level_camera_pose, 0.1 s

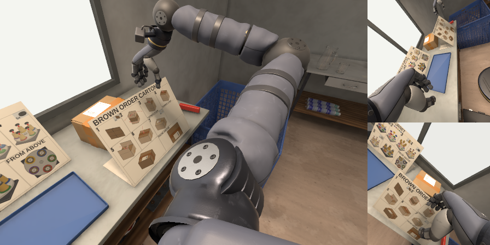R -121 273 548, 11 99 -5, -89 12 45, 60, tips 15 9 124, 21 84 126, 4 84 125, -13 84 122, -28 87 109. L -443 230 -171, 0 100 0, 10 0 -100, 17, tips 15 -31 124, 21 -62 125, 4 -62 125, -13 -63 122, -28 -65 109. Base. Head -73 39. Camera 1404, 0 63 78, 100 0 0
R470568387511599495411512545060t500500500i500500500m500500500r500500500l500500500 L389558207500600500510500400017t500500500i500500500m500500500r500500500l500500500 B500500500 E500500

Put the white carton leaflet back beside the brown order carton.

R476567378511599495411512545059i500500499l501500500 L389558207500600500510500400016i500499500l500501500
